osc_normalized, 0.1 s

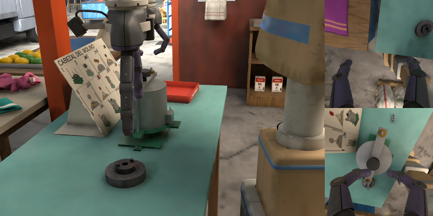R 414 -263 274, -1 -1 -100, -100 -8 1, 32, tips 0 -25 130, 0 24 130. L 392 339 328, 0 0 -100, 0 -100 0, 126, tips 0 75 146, 0 -74 147. Base. Camera 323 855 522, 4 -93 -36, -100 -4 -3

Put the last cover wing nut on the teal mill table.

[0.050, 0.152, 0.023, 0.002, -0.001, 0.053, 0.49, 0.000, 0.000, 0.000, 0.000, 0.000, 0.000, 0.000, 0.000, 0.000, 0.000, 0.000, 0.000, -1.00, 0.000, 0.000, 0.000, 0.000, 0.000, 0.000, 0.000, 0.000, 0.000]
